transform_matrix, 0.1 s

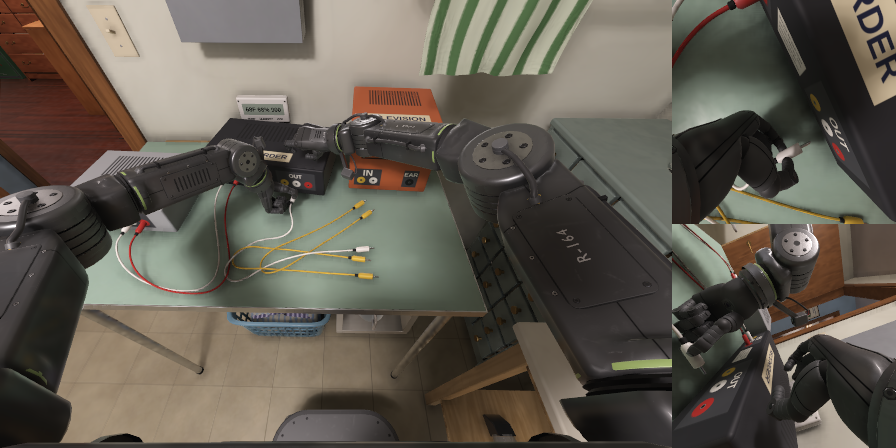R 695 90 130, 49 39 -78, 0 89 45, 13, tips 14 21 91, 14 58 91, 5 37 62, -8 34 55, -18 33 50. L 623 107 34, 17 -83 -53, -6 -54 84, 3, tips 15 -27 91, 15 -48 91, 5 -38 52, -9 -36 47, -18 -35 43. Base. Head 0 50. Camera 130 0 529, 64 0 -77, 0 -100 0
right matrix: -0.871 -0.002 0.492 0.695 0.219 0.894 0.391 0.090 -0.441 0.448 -0.778 0.130; gripper: 0.013; thumb: 0.014 0.021 0.091; index: 0.014 0.058 0.091; middle: 0.005 0.037 0.062; ring: -0.008 0.034 0.055; little: -0.018 0.033 0.050
left matrix: 0.983 -0.060 0.172 0.623 0.112 -0.543 -0.832 0.107 0.143 0.838 -0.527 0.034; gripper: 0.003; thumb: 0.015 -0.027 0.091; index: 0.015 -0.048 0.091; middle: 0.005 -0.038 0.052; ring: -0.009 -0.036 0.047; little: -0.018 -0.035 0.043
base: 0.000 0.000 0.000
head: -0.002 0.873

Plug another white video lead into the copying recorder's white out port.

right matrix: -0.865 0.002 0.501 0.707 0.226 0.894 0.386 0.092 -0.447 0.447 -0.774 0.123; thumb: 0.014 0.021 0.090; ring: -0.008 0.033 0.055; little: -0.017 0.033 0.049
left matrix: 0.983 -0.061 0.172 0.621 0.112 -0.543 -0.832 0.109 0.144 0.838 -0.527 0.049; gripper: 0.000; thumb: 0.015 -0.034 0.088; index: 0.017 -0.040 0.087
head: 0.000 0.872
